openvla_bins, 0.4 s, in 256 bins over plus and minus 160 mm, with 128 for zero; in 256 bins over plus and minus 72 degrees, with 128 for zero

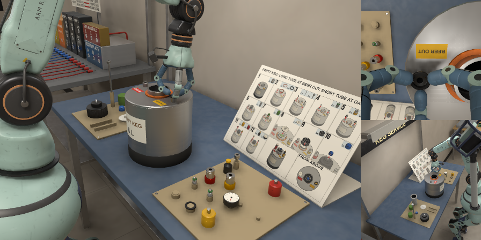R -20 -70 925, -15 93 33, -12 -34 93, 23, tips 0 -20 133, 17 9 133, -16 9 132. Base. Camera 556, 1 -90 -43

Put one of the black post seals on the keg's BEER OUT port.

128 129 128 131 130 125 14 128 128 128 127 127 127 128 128 128 128 128 128
